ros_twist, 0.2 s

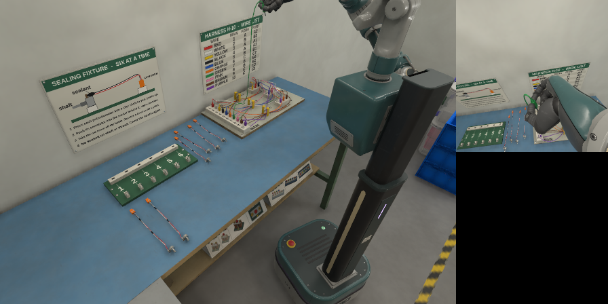R 428 201 1342, 8 71 -70, 100 -8 4, 0, tips 19 37 105, 19 56 107, 6 45 62, -10 44 56, -22 42 50. Base. Camera -473 777 1608, 68 -33 -65, -45 -90 -1

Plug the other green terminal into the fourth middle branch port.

twist: {linear: {x: 0.000, y: 0.000, z: 0.000}, angular: {x: 0.00, y: 0.00, z: 0.00}}
gripper: {position: 0.000}
thumb: {thumb_x: 0.000, thumb_y: 0.000, thumb_z: 0.000}
index: {index_x: 0.000, index_y: 0.000, index_z: 0.000}
middle: {middle_x: 0.000, middle_y: 0.000, middle_z: 0.000}
ring: {ring_x: 0.000, ring_y: 0.000, ring_z: 0.000}
little: {little_x: 0.000, little_y: 0.000, little_z: 0.000}
cmd_vel: {linear: {x: 0.000, y: 0.000}, angular: {z: 0.00}}
